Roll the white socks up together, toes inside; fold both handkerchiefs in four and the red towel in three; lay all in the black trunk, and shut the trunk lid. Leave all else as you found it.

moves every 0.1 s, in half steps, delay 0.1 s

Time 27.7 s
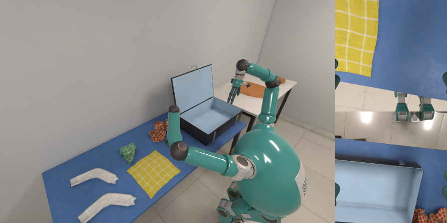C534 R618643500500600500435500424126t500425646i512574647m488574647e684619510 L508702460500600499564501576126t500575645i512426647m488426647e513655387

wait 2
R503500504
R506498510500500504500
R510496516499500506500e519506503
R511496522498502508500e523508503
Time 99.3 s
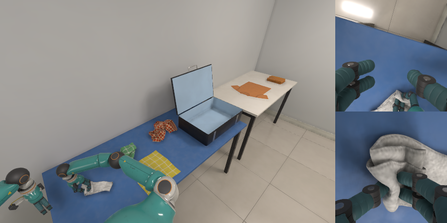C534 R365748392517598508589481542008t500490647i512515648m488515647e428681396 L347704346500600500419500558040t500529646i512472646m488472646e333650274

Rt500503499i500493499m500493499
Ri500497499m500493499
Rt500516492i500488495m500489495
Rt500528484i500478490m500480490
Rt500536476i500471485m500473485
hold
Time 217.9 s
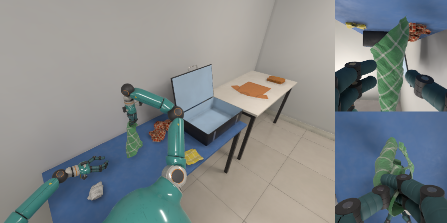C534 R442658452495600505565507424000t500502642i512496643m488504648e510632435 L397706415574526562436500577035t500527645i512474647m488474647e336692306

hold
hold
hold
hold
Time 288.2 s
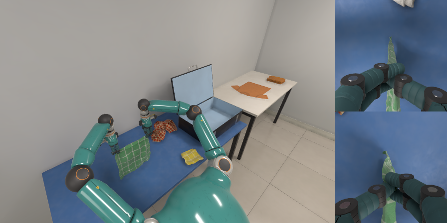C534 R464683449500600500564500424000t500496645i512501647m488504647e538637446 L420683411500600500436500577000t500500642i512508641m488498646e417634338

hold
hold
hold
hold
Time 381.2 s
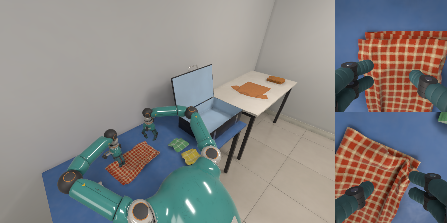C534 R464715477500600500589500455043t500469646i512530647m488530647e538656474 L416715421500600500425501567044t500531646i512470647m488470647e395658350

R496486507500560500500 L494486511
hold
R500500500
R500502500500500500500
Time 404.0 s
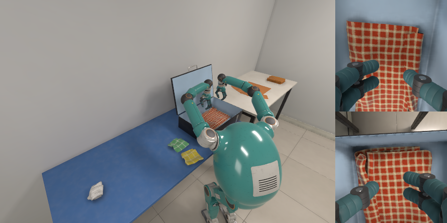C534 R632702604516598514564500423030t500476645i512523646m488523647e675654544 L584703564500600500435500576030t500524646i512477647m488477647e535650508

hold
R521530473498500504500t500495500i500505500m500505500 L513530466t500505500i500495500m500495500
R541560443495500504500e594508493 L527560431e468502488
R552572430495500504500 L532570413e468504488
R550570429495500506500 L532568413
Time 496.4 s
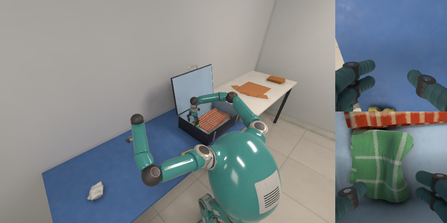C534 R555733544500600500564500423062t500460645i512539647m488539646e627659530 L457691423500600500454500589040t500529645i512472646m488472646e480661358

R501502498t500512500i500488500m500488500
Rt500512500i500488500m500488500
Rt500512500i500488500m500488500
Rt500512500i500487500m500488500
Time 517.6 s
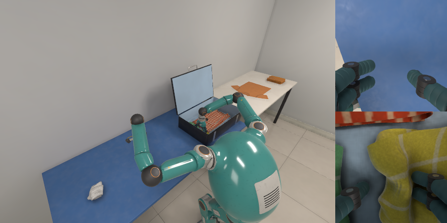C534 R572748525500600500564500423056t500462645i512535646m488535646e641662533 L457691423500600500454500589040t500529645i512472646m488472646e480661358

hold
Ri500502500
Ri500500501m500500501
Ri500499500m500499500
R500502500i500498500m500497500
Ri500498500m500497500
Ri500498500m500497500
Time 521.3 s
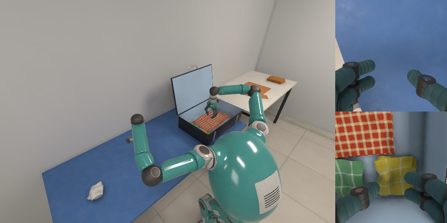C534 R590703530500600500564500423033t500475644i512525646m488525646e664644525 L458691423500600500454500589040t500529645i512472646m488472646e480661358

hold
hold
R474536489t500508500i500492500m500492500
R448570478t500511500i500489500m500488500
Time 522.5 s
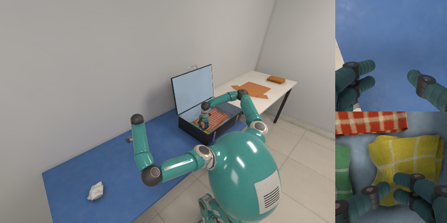C534 R576736524500600500564500423006t500489644i512512645m488511645e646654532 L457691423500600500454500589040t500529645i512472646m488472646e480661358

R497538501
R497532501t500494501i500505501m500506501
R499524502t500495500i500505500
R499520502
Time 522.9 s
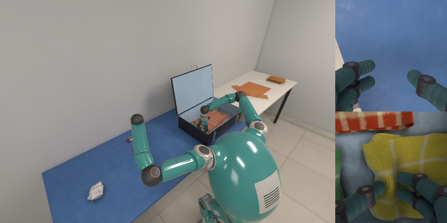C534 R575744524500600500564500423017t500482645i512516647m488516647e644659533 L457691423500600500454500589040t500529645i512472646m488472646e480661358

R499514502m500502500
R499510502
R499508502
R499508502
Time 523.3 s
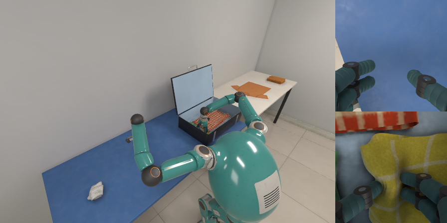C534 R575747524500600500564500423022t500480645i512519646m488519647e644661533 L457691423500600500454500589040t500529645i512472646m488472646e480661358

R499506502e492496498
R499506502e492496498
hold
hold
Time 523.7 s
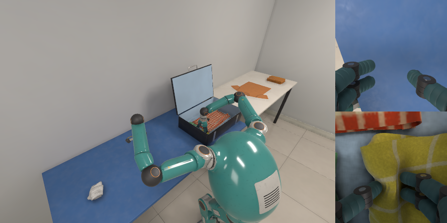C534 R575748525500600500564500423022t500480645i512519646m488519647e643661533 L457691423500600500454500589040t500529645i512472646m488472646e480661358

hold
hold
R500480500t500495500i500505500m500505500
R500462500t500494500i500506500m500506500
R500454500
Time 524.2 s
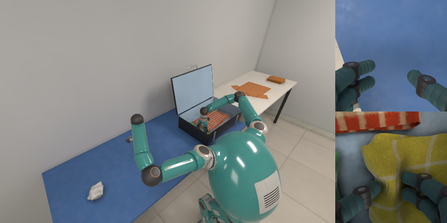C534 R575744525500600500564500423029t500476645i512522646m488522647e644659533 L457691423500600500454500589040t500529645i512472646m488472646e480661358

R500456500
R500454500
R500458500
R500474500
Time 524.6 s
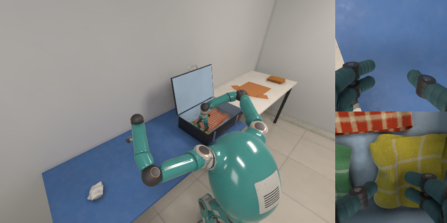C534 R575735525500600500564500423034t500474645i512525646m488525647e645656532 L457691423500600500454500589040t500529645i512472646m488472646e480661358

hold
R500500500
hold
Rt500504500i500496500m500495500
R500504500i500495500
R500508500t500504500m500495500
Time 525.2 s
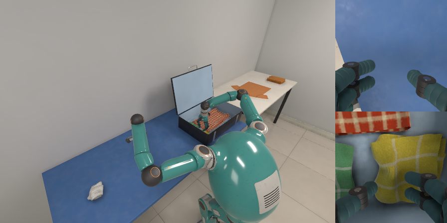C534 R575733525500600500564500423032t500475645i512524646m488524647e646654531 L457691423500600500454500589040t500529645i512472646m488472646e480661358

R500510500t500504500i500495500m500495500
R500510500t500504500i500495500m500495500
R500510500t500504500i500495500m500495500
R500510500t500504500i500495500m500495500
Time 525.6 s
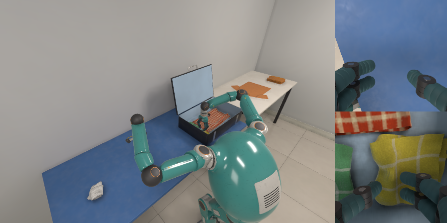C534 R575735525500600500564500423021t500480645i512518647m488518647e646655532 L457691423500600500454500589040t500529645i512472646m488472646e480661358

R500510500t500504500i500495500m500495500
R501508498t500504500i500495500m500494500
R501508498t500504500i500495500m500494500
R500510500t500504500i500495500m500494500
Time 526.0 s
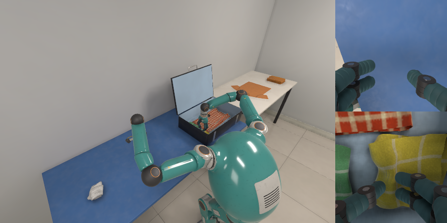C534 R575737524500600500564500423009t500486645i512512647m488511647e645656532 L457691423500600500454500589040t500529645i512472646m488472646e480661358

R500510500t500504500i500495500m500494500
R500510500t500504501i500495500
R500514500t500504500i500496500
R499518502t500505500
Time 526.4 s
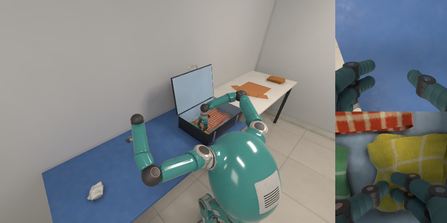C534 R575739524500600500564500423000t500490646i512506647m488505647e645658533 L457691423500600500454500589040t500529645i512472646m488472646e480661358

R498520504t500508496i500494497m500494497
R498520504t500518490i500485492m500485492
R498520504t500526482i500478487m500478487
R498516504t500527481i500477487m500475486
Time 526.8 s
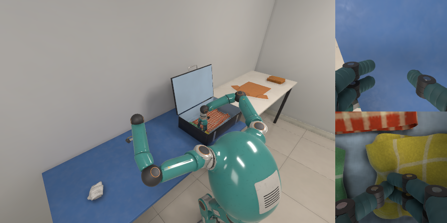C534 R574744525500600500564500423000t500496643i512501645m488501645e644660533 L457691423500600500454500589040t500529645i512472646m488472646e480661358

R496510503t500526482i500478487m500476486
Re496494498
R500500500t500523484
hold
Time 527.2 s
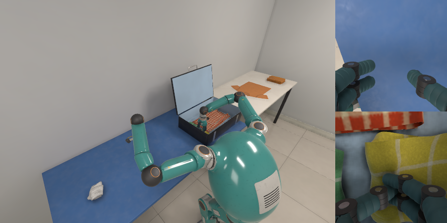C534 R574746525500600500564500423000t500501641i512498643m488496643e643660533 L457691423500600500454500589040t500529645i512472646m488472646e480661358

hold
hold
R500506500
R499510502
R498512504
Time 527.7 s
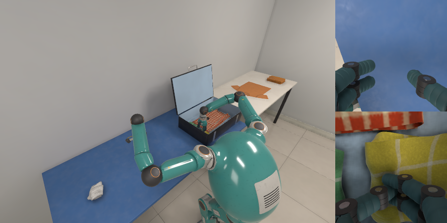C534 R574746525500600500564500423000t500501641i512497643m488495643e643661533 L457691423500600500454500589040t500529645i512472646m488472646e480661358

R496510503
R496506503
R496504503
R498502504
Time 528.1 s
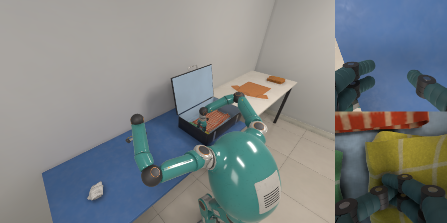C534 R573748526500600500564500423000t500501641i512497643m488495643e642662533 L457691423500600500454500589040t500529645i512472646m488472646e480661358

R498500504
R498500504
hold
hold
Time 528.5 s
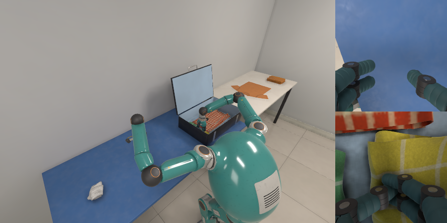C534 R573748527500600500564500423000t500501641i512497643m488495643e642662533 L457691423500600500454500589040t500529645i512472646m488472646e480661358

hold
R501480498
R501462498
R501452498i500482489
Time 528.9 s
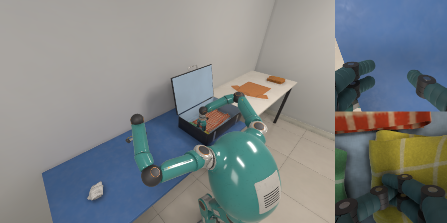C534 R573745527500600500564500423000t500501641i512497643m488495643e642661533 L457691423500600500454500589040t500529645i512472646m488472646e480661358

R501454498
R501454498
R501458498t500515491i500489494m500491494
R501474498t500514491
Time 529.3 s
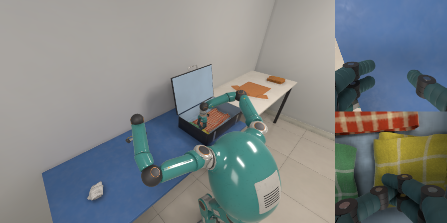C534 R573735526500600500564500423000t500501641i512497643m488495643e645656532 L457691423500600500454500589040t500529645i512472646m488472646e480661358

R500490500t500514491i500489494m500491494
Rt500511493i500491495m500493495
Rt500508495i500495497m500496497
Rt500504497i500497498m500498499
Rt500500499i500499500m500501500
Rt500495502i500504502m500505503
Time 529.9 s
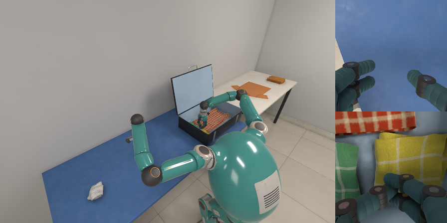C534 R573733526500600500564500423000t500499641i512499644m488498644e645655532 L457691423500600500454500589040t500529645i512472646m488472646e480661358

R504482502t500492502i500506502m500508503 Lt500508500i500492500m500492500
R510440503t500484503i500515503m500517504e517468489 Lt500516500i500484500m500484500
R516404504t500474503i500526503m500523503 Lt500523500i500477500m500477500
R521394504t500470503m500529503 Lt500519500i500481500m500481500
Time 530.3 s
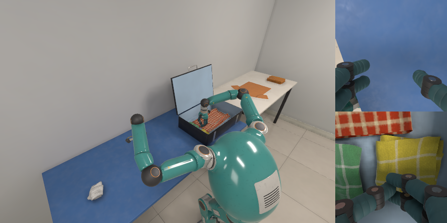C534 R575725527500600500564500423000t500492642i512507646m488505646e647652531 L457691423500600500454500589061t500540646i512462647m488462647e480661358

R529406504t500482501i500518500m500520500 L497502501500494500500e503492499
R541420503500502500500t500493501 L495506506500486500500e504486500
R560438502500504500500m500504500 L490512511500478500500i500498500
R581460500498504499500i500501500m500501500 L485516512500466500500
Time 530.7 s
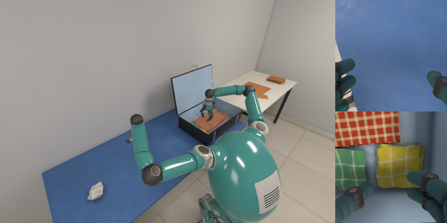C534 R584704528500600500563501422043t500469645i512529647m488529647e659643526 L456693424500600500446500584091t500555646i512447647m488447647e481659358

R595474500498506499500t500501500 L481518515500458500500
R602484499500508500500 L479520518500454500500
R605486498501508498500t500501500m500499500e599510466 L478522520500452500500
R605486498499506497500e597514460 L479522518500452500500
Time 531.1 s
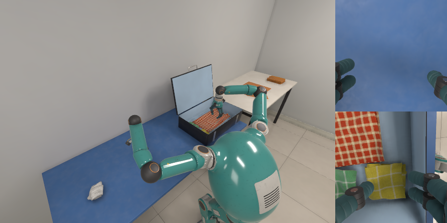C534 R603700527499600501560501420043t500470645i512529647m488529647e675645523 L452696427500600500424500565091t500555646i512446647m488447647e480658360

R605486498498506499500t500501500i500499499 L479522518500452500500
R606488499498508499500 L477522518500452500500
R607488497498508499500 L477522518500452500500
R606486496501506498500 L479520518500452500500
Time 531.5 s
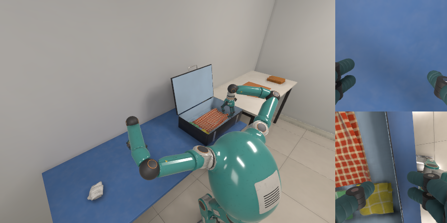C534 R626697527499600500555500417041t500470645i512528647m488529647e696650513 L448701431500600500406501534091t500555646i512446647m488447647e477658364

R605486498501506498500 L479520518500452500500
R605488498498508499500 L479522518500454500500
R606488499498508499500 L477522518500454500500
R606486499500506500500 L477522518499452502500
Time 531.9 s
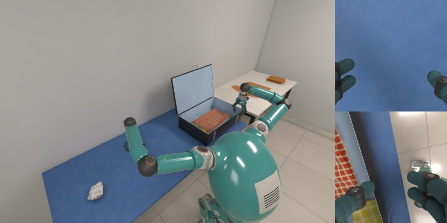C534 R649694526499600500551500414041t500470645i512528646m488529647e712659500 L443706435501600500400501499091t500555646i512446647m488447647e475658368

R605486498501506498500e544530433 L479522518499452502500
R605488498499508497500e538514427 L479522518500452500500
R584490499e525500439 L481518515502460501500
R544494498 L489510508502480501500
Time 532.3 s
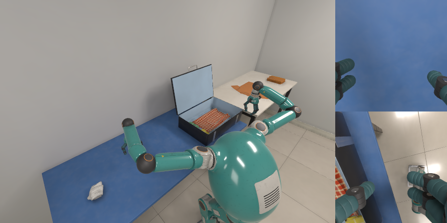C534 R671691526499600500546500411041t500470645i512528646m488529647e722666485 L438710439500600500407500464091t500555646i512446647m488447647e473659373

L497502501
R499500502500502500500
hold
hold
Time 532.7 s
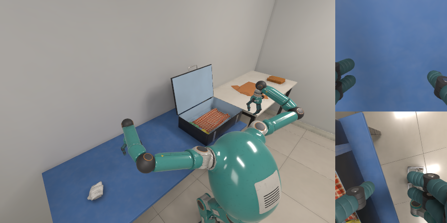C534 R675691526500600500545500411041t500470645i512528646m488529647e724665481 L438711439500600500409500459091t500555646i512446647m488447647e472660374

hold
B499503500
B499508501
B498513502
B497517502
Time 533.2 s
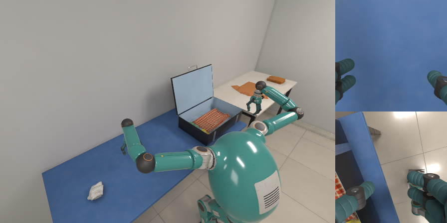C534 R674691526500600500545500411041t500470645i512528646m488529647e722665480 L437711438500600500409500459091t500555646i512446647m488447647e471660373

B496521502
B495525503
B494528504
L498502499 B494530504
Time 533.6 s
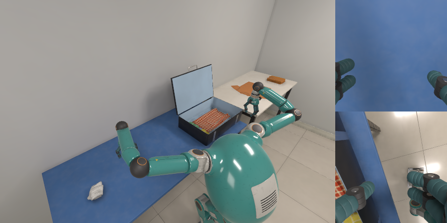C534 R666691521500600500546500411041t500470645i512528646m488529647e715665475 L429711432500600500409500459091t500555646i512446647m488447647e465660366

B493533504
B493535504
B493537504
B493537504
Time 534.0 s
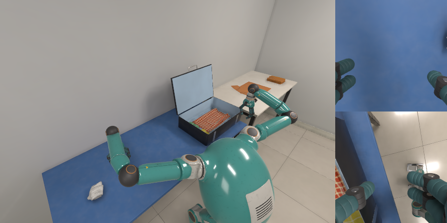C534 R653691512500600500547500412041t500470645i512528646m488529647e703665468 L418711420500600500410500457091t500555646i512446647m488447647e454660355

B492538505
B492538505
B493537505
B493536504
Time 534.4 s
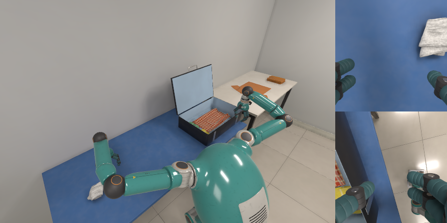C534 R638691502500600500548500413041t500470645i512528646m488529647e689665459 L405711407500600500410500456091t500555646i512446647m488447647e442660343

B493535504
B494533504
B494530504
B495527503
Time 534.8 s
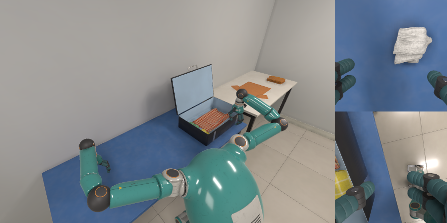C534 R623691492500600500550500413041t500470645i512528646m488529647e674665448 L391711394500600500411500455091t500555646i512446647m488447647e428660328

B495523503
B496519502
B497516502
B498512501
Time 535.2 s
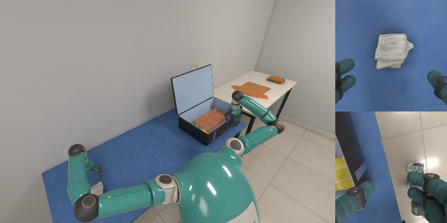C534 R616691486500600500550500414041t500470645i512528646m488529647e668665444 L384711386500600500411500454091t500555646i512446647m488447647e423660323

B499507501
hold
hold
hold
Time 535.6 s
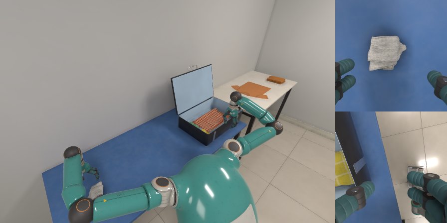C534 R613691484500600500551500414041t500470645i512528646m488529647e665665442 L381711384500600500411500454091t500555646i512446647m488447647e420660320

hold
hold
L500530504500502500500t500506500i500494500m500493500
L502560510500504500500
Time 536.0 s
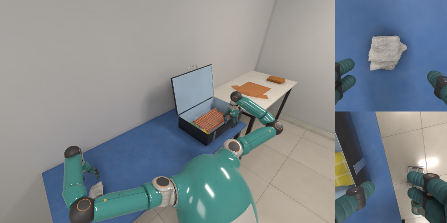C534 R613691484500600500551500414041t500470645i512528646m488529647e665665442 L382712384500600500411500454092t500555646i512446647m488446647e420660320

L502574513500504500500m500495500
L501574512500504500500
L501572512500506500500
L502566513
